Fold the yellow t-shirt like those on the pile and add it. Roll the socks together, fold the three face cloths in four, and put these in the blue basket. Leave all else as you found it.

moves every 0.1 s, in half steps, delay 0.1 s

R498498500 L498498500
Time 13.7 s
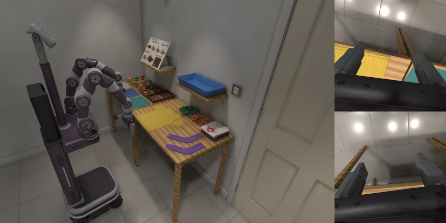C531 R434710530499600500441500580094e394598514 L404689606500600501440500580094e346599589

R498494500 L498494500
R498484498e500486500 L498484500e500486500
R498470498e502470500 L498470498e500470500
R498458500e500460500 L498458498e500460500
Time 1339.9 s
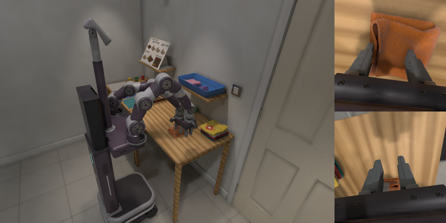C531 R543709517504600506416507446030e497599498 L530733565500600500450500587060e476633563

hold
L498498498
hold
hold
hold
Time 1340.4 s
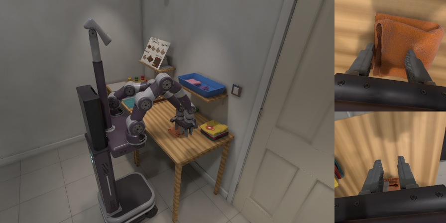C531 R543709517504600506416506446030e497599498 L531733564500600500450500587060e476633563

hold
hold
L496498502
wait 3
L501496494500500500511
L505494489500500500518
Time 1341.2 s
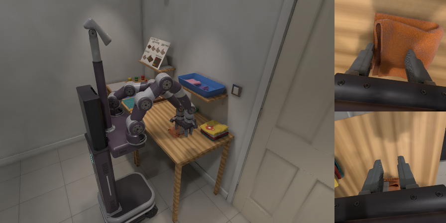C531 R543709517504600506416506446030e497599498 L531733564500600500450500587060e476633563

L505492489
L503490492
L500484496
L498478500498500498497
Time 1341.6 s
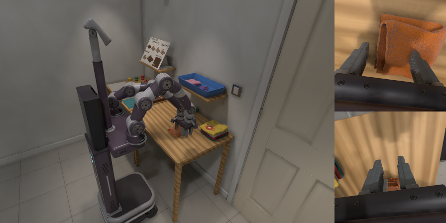C531 R543709517504600506416506446030e497599498 L532732562500600500450500587078e476634561

L496470502
L494464505500500500496
L489466511502504500500
L480470520502512500489
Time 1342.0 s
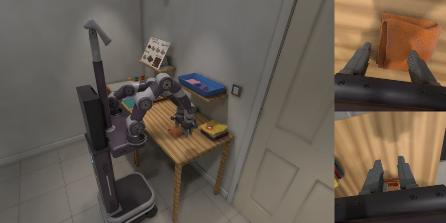C531 R543709517504600506416506446030e497599498 L532726562501600500450501587071e475629562

L467460535502522498500
L457448549502532498491
L449450555502536498500
L449458557504536498496
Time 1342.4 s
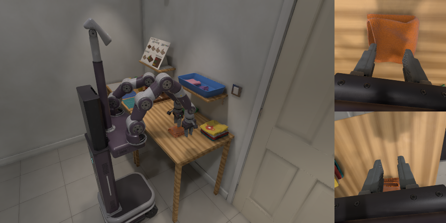C531 R543709517503600507416506446030e497599498 L526717569502600501465500594051e468619565

L449468557504534498500
L449474557504536498496
L451478557504536498500
L452478559504536498496
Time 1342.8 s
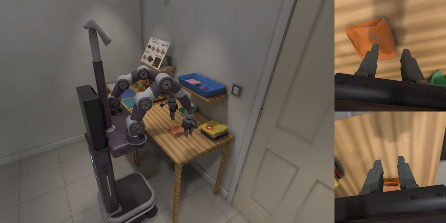C531 R543709517503600507416506446030e497599498 L515710581506600502491499600043e459609571

L452482559504534498500
L451484557504534498496
L451486557504536498500
L455490557504534498500
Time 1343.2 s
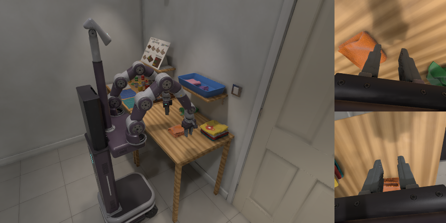C531 R543709517503600507416506446030e497599498 L505706594509600502518496598035e450603577

L464496544504526500500
L477498528502516500500
L489498513502508500500
L496498504
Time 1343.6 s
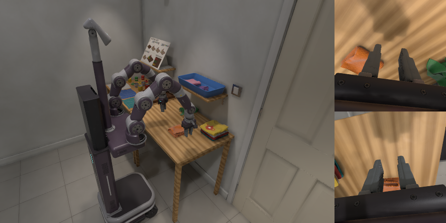C531 R543709517504600506416506446030e497599498 L498705604511599502537494593035e445601581

hold
hold
B500501500
B500507500
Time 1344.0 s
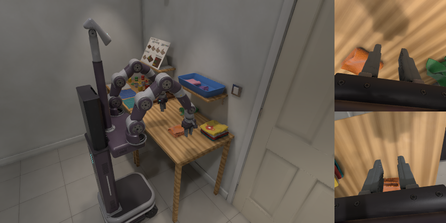C531 R543709517504600506416506446030e497599498 L498705604511599503538493592035e445601581

B500520499
B500534499
L491500509 B501545499
B501554499
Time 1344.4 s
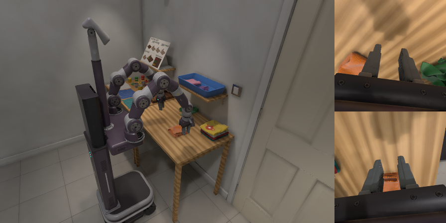C531 R537709525503600507416507446030e493599505 L492705612511599503538493592035e441601588

B501558498
B500560498
B500558499
B501552499
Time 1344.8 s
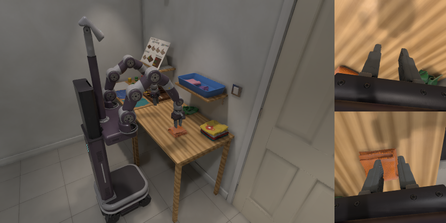C531 R524709547504600506416506447030e480599525 L479705634511599503538493592035e428601609

B501542499
B500531499
B500517500
hold
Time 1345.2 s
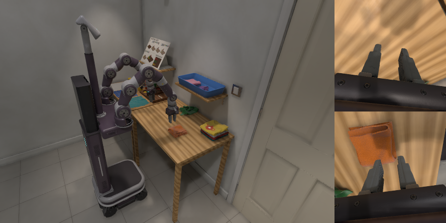C531 R515709561504600506415506447030e470599541 L470705649511599502539494592035e419601625

hold
hold
hold
hold
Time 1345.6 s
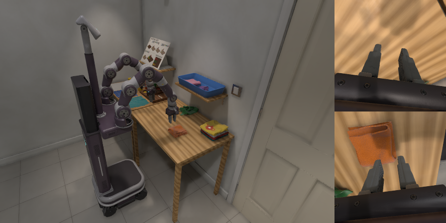C531 R515709561504600507415506447030e469599542 L471705648511599503539493592035e418601626

hold
hold
hold
R499498512500500498497 L498498502500506500500
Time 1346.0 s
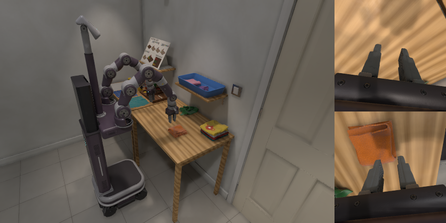C531 R515709561504600506415507447030e469599542 L470705648511599503539493592035e418601626

R501500528502500496500 L501500506502512500500
R507502552503500494500 L503500510504520500500
R511504569505500493500 L505500512504528500500
R514504577505500491500 L505502514504530500500
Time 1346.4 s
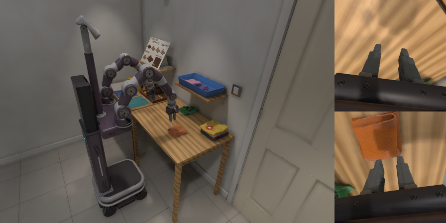C531 R516710569507599508416510447027e470600545 L471705650511599503549492587035e418602626

R514506579505500491500 L506504516506532499500
R516508579505500491497 L508502515506532497500
R518510579505500491500 L509502513504530498500
R522512580507500491500 L510504515504530500500
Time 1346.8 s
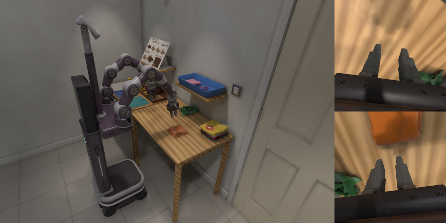C531 R520712586513599510416516448024e471604554 L473706653513599504568489572035e419603628

R524512580507498489500 L512504515506530499503
R524512580507498489500 L514504515506526497500
R526514580507500489497 L513504513504520496500
R530516579507502487500 L516504515503512494500
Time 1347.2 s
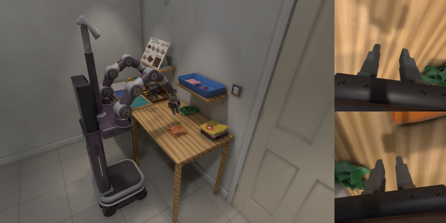C531 R526715604519597514418524448021e473611563 L476708657514599504582486556038e421605630

R532518579509500487500 L516506515503504494500
R534522581509500487500 L518506514503500494500
R536524583509500485500 L520508516503500492503
R540526582509500485500 L520508518501500492500
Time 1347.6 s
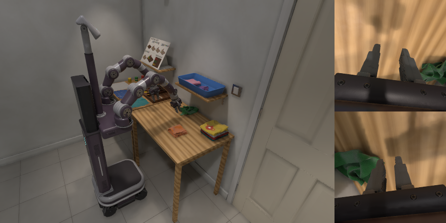C531 R533720621528594518420533450021e476621572 L480709660519598506583481552040e423607632

R540526578509500485500 L520508516501500492500
R530520561507500487500 L517506510501500494500
R520512538505500491500 L511502507502500496500
R510504517
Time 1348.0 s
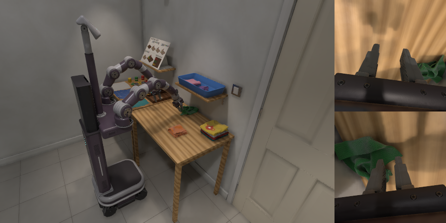C531 R541725637536591522424542451021e478636581 L484711664523597507582477552041e425610634

R502498504504500498500 L500498498
hold
R500498498
hold
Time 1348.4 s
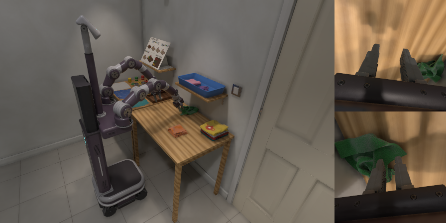C531 R542726638537590524424544452021e479638581 L485711664524597507582476552041e425610634

hold
hold
L500498496
hold
hold
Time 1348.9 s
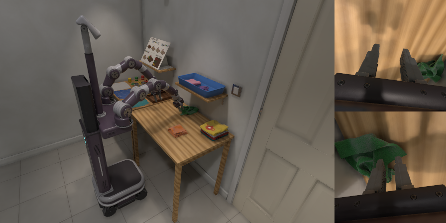C531 R542726638537590524424544452021e479638581 L485711664524597507582476552041e425610634

hold
R502504500
R504510504
R509518507502500498500
R513526511
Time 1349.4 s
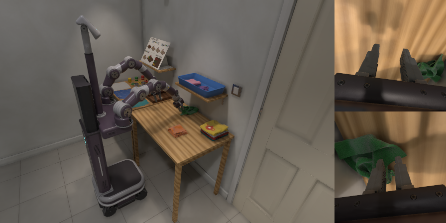C531 R542727638537590524424544452021e479640582 L485711664524597507582476552041e425610634

R513532511
R511532509
R507526505
R502516502
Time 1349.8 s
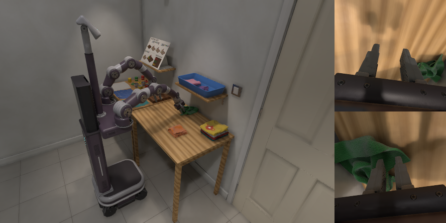C531 R545734641537590524424545452021e481649583 L485711664524597507582476552041e425610634

R500506500
hold
R500498498500500498497
R498498498500500498496
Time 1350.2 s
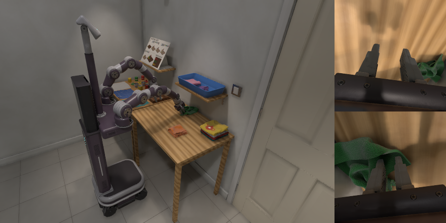C531 R546737641538589524425545452021e481651584 L485711664524597507582476552041e425610634

R498498498
hold
hold
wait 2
R500500498500500500503
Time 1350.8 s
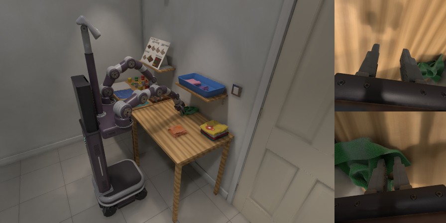C531 R546737641539589524425545452017e481651584 L485711664524597507582476552041e425610634

hold
R500502500
R498502500500500500497
R496500496
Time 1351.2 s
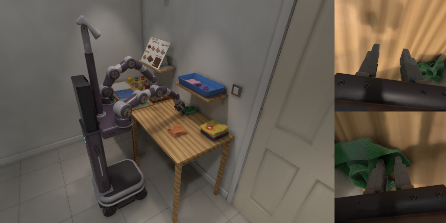C531 R546737642538589524425545452020e481652584 L485711664524597507582476552041e425610634

R491500493
R487502491
R485502489
R478502484
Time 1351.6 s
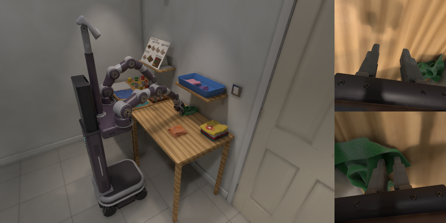C531 R545738641539589524425546452017e481650584 L485711664524597507582476552041e425610634

R472506479500500500503
R467510475
R465514473
R465516471
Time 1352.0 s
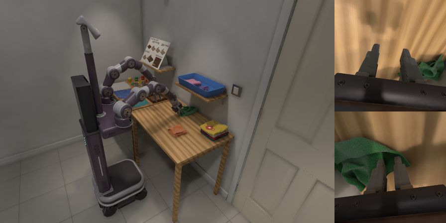C531 R539738637539588525425547452019e479644583 L485711664524597507582476552041e425610634

R465520469
R463522468
R460524466
R458526466
